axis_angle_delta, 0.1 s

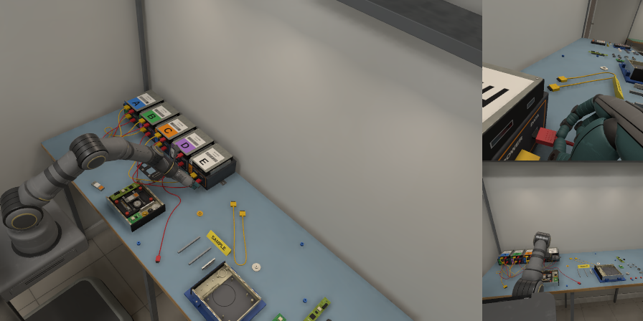R 622 -141 32, 59 -5 -81, -9 -100 0, 0, tips 15 34 90, 17 45 91, 5 38 53. Base. Camera -49 -870 1203, 55 43 -72, 69 -72 10

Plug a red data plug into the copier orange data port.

position: 0.4 0.2 0.0; rotation: -0.20 0.04 0.98 0.7; thumb: 0.1 0.6 -0.4; index: 0.0 -0.8 -0.4; middle: 0.0 0.0 0.0
base: 0.0 0.0 0.0
